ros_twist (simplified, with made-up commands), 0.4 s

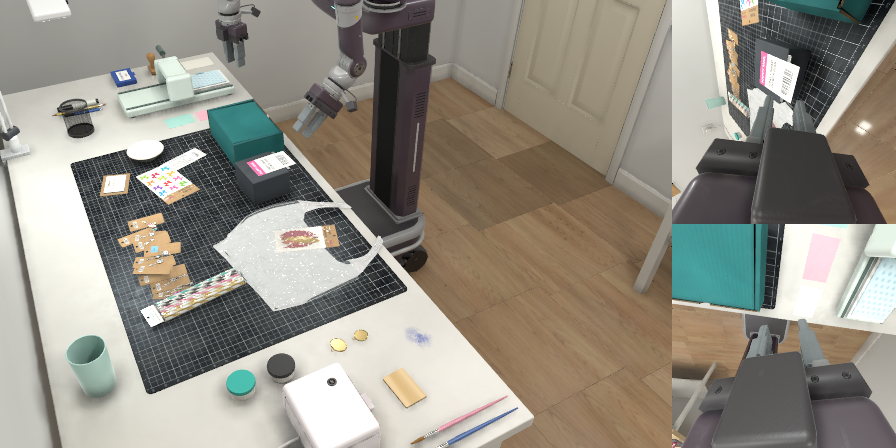R 423 -85 201, -1 0 -100, 34 -94 -1, 40. L 381 314 149, 71 5 -70, -70 -5 -71, 30. Base. Camera 970 1635 1011, -36 -68 -64, -88 47 0

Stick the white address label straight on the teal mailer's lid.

right_twist: {linear: {x: 0.000, y: 0.001, z: 0.000}, angular: {x: 0.00, y: 0.00, z: 0.00}}
right_gripper: {position: 0.040}
left_twist: {linear: {x: 0.003, y: -0.002, z: -0.064}, angular: {x: 0.05, y: -0.77, z: 0.01}}
left_gripper: {position: 0.030}
cmd_vel: {linear: {x: 0.000, y: 0.000}, angular: {z: 0.000}}
